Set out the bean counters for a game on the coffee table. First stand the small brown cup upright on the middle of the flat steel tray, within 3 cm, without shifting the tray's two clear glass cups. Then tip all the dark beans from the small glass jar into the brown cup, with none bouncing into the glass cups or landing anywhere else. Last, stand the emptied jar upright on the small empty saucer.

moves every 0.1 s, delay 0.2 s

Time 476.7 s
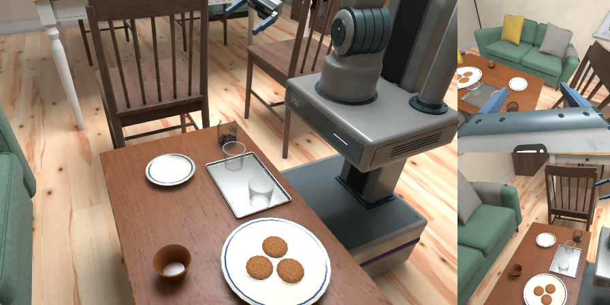C538 R509574511426536444434474570110e569478500

hold
R499502495500499499500
R498505488501497497500
R495511477501495495500
R493517464501493492500
R491520456501492490500
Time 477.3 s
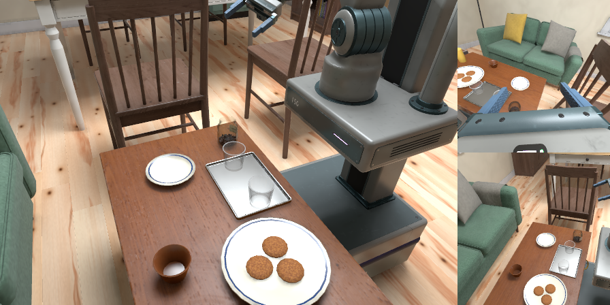C538 R508575508429539442431475568110e569478499

R491521452502491490500
R491521450502491490500
R491520450501492490500
R490520451501493490500
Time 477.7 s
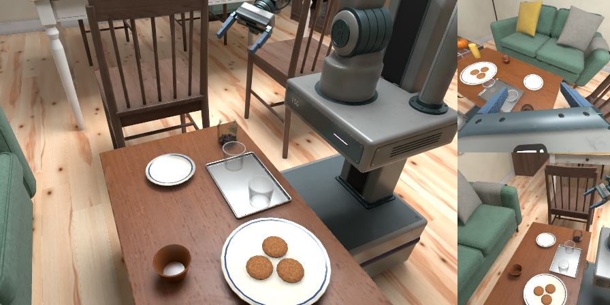C538 R504584488443549435420484558110e563477496

R490520451501493491500
R490519451501493491500e480504496
R491519451502494491500
R491519452502495492500
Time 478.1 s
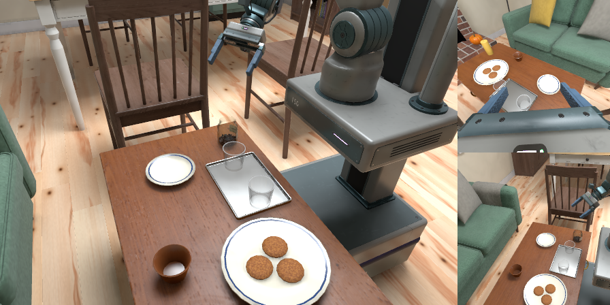C538 R500593467458557430413496549110e554477492

R490519451501496493500
R489519452501497493500
R490518451502497493500
R490518451502498493500
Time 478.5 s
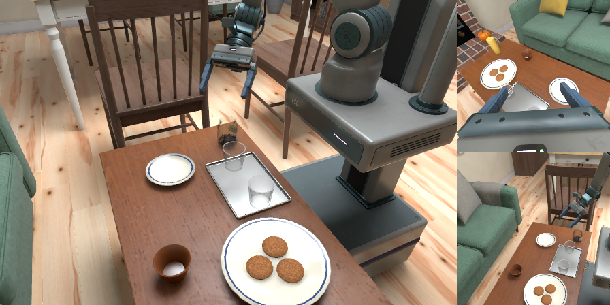C538 R495602445470563428410506542110e543481490

R489519452502498494500
R489519453502499494500
R489519452503500494500e468519485
R489519452503500495500e468520482
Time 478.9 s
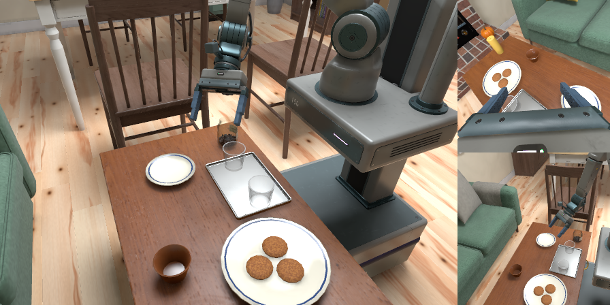C538 R490610424480568429409514539110e529487485

R488519453503501496500
R488520453504501496500
R488520453505502497500
R488521454506503498500
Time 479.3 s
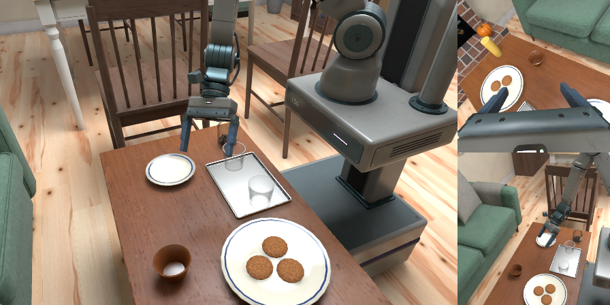C538 R485619403485572433411519541110e514496477

R488522455506504498500
R487523456507504498500
R486525457509505499500
R486527459511506500500
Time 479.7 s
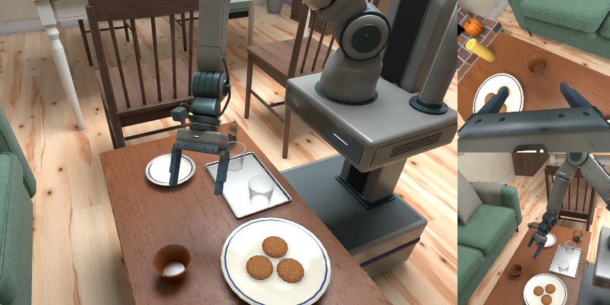C538 R480629383485579440413519546110e505503456

R486528461512507501500
R487528469513508502500
R489525477513507503500
R491518486510505503500
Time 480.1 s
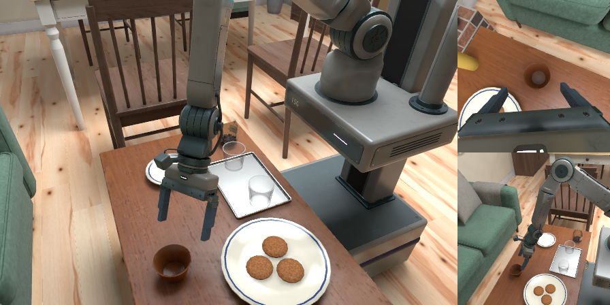C538 R474641365481587455418511556110e505509428

R494511494507504502500
R497505499
hold
R499500501500500501500
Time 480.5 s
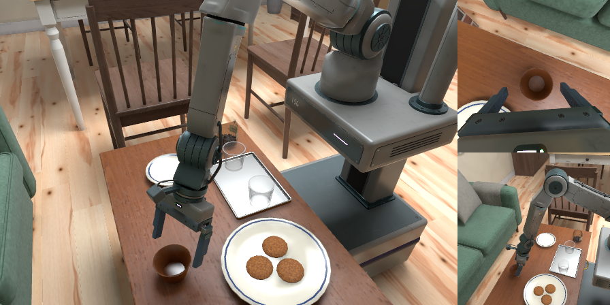C538 R471647360476592468422501563110e512515408

hold
hold
R500501500
R499505499
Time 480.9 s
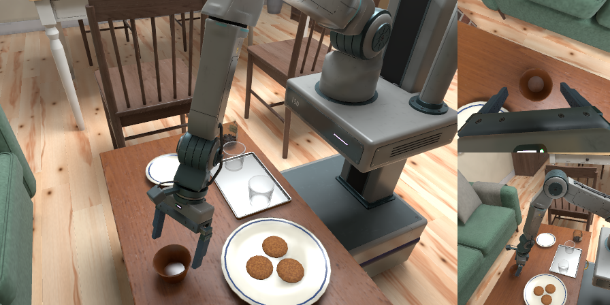C538 R470648360475591469422500563110e513515406

R496511498
R494517497
R493521496
R494520495
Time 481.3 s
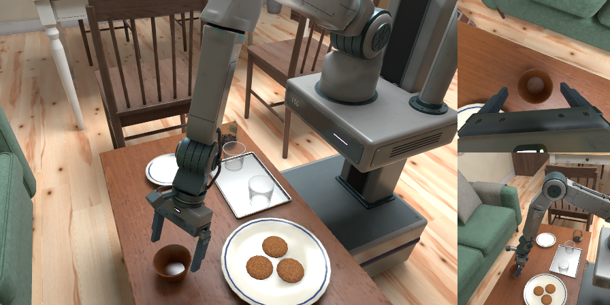C538 R469651359475591468422500563110e512517405

R496517496
R498511497
R499506498
hold
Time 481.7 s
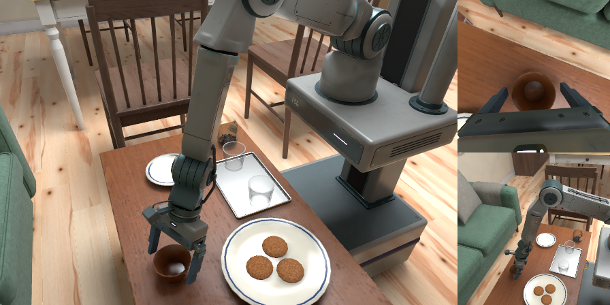C538 R467659358475592469422500563110e509525403

hold
hold
R500500501500500500460
R500500501500500500460
R500500500500500500460
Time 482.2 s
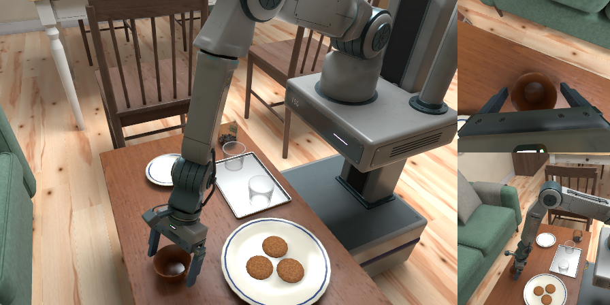C538 R467660357475591468422500563110e509527402

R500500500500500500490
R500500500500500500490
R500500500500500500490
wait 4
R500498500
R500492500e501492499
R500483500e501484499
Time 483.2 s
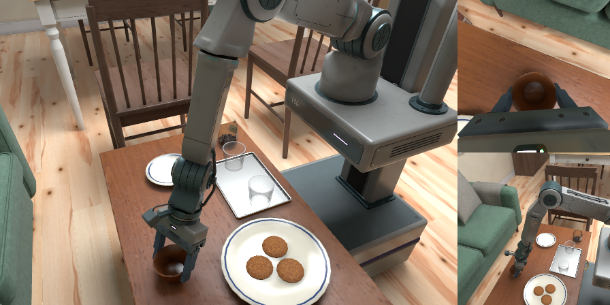C538 R467660357475591468422500563077e509527402

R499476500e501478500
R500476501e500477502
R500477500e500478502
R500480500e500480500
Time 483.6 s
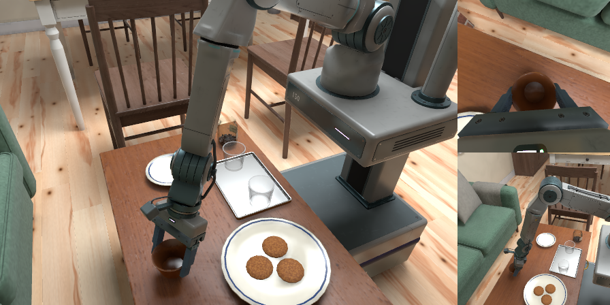C538 R467654357475591468422500562078e510521402

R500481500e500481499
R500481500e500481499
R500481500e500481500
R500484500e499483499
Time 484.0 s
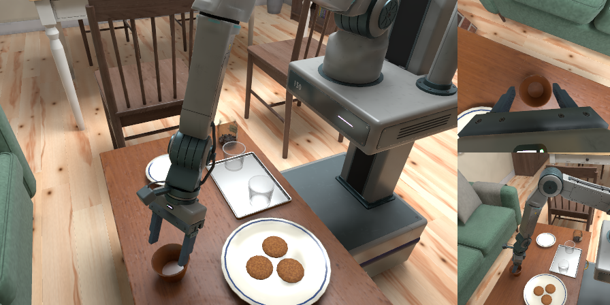C538 R467644357475591468422500562078e510511402

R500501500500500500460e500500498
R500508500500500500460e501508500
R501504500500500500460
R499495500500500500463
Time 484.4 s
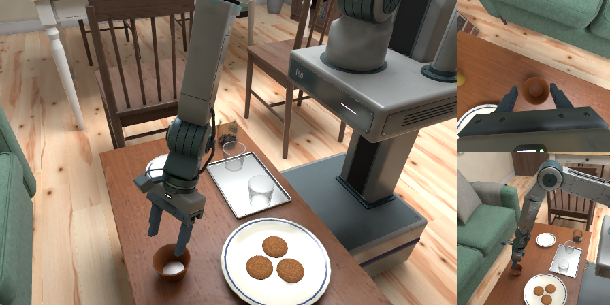C538 R467639357475591468422500562067e509506401

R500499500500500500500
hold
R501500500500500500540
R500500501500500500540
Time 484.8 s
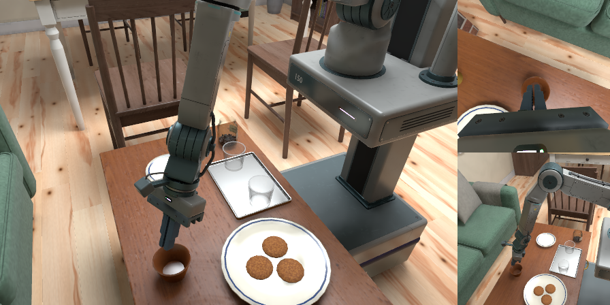C538 R467640357475591469422500563000e510507402

R500500500500500500540
R500500500500500500540
R500500500500500500540
R500500500500500500534
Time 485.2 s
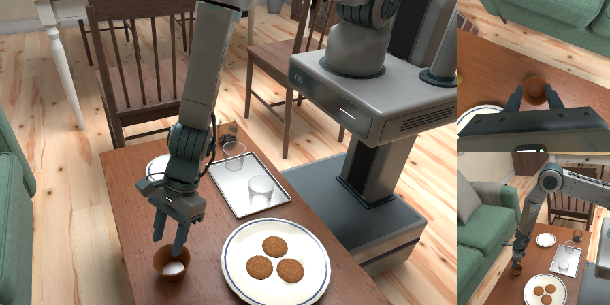C538 R467640357475591468422500562046e510507402

hold
hold
hold
R500503502
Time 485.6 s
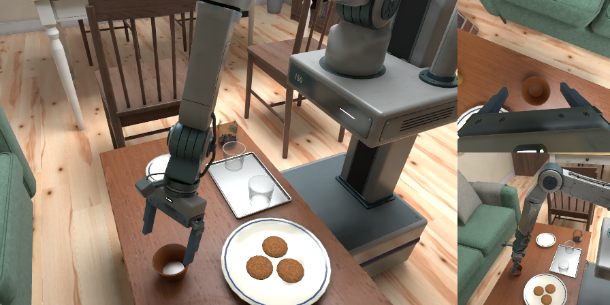C538 R467640357475591468422500562110e510507402

R502508505
R503517507500501500500
R503525506
R501529503500501500500
R498529500
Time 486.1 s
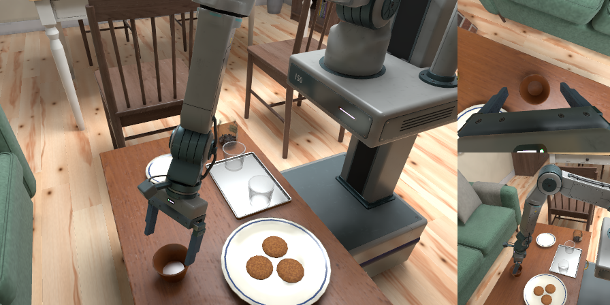C538 R467644359475591469422500563110e510510400

R497525497
R496521496
R497513496
R498508498
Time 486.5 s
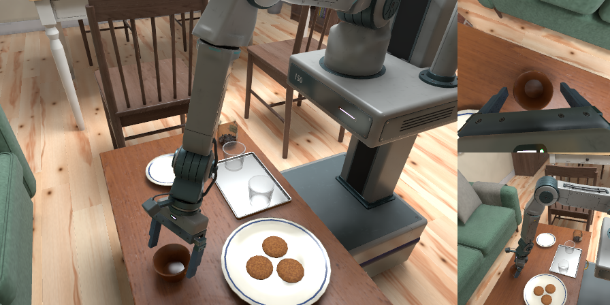C538 R467656359474592469423500564110e509521396

hold
R500501500
hold
hold
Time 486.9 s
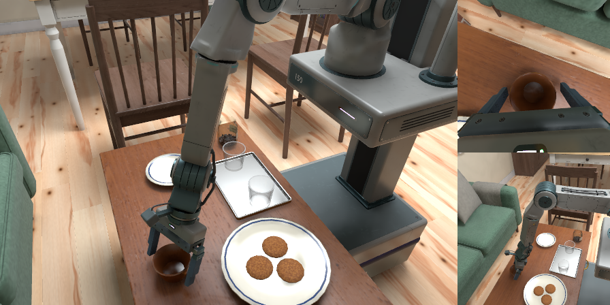C538 R466660358474592469423500563110e508525395

R500500500500500500460
R500500500500500500460
R500500500500500500460
R500500501500500500490
R500500500500500500490
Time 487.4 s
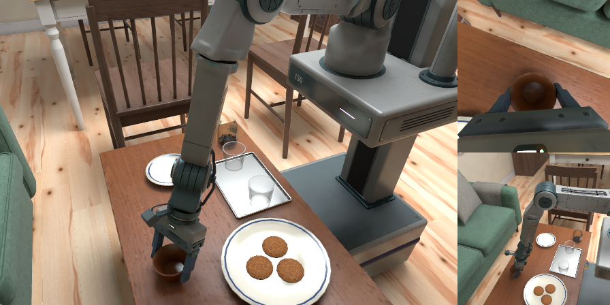C538 R466660358474591469423500563077e508525395

R500500500500500500490
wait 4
R500495500
R500488501
R502475504500499500500
R505465508500498500500
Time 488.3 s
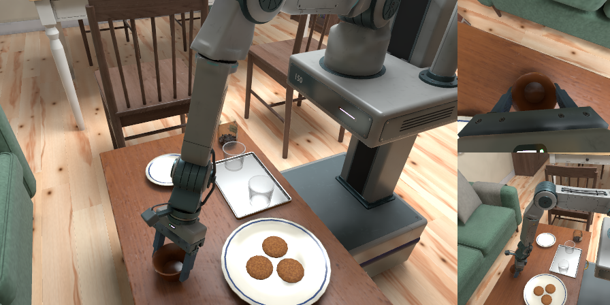C538 R466660358474591469423500563077e508525395

R510460515500495500500
R515461523500493500500e500458525
R520467532500491499500e501461526
R523474537500491499500e503467523
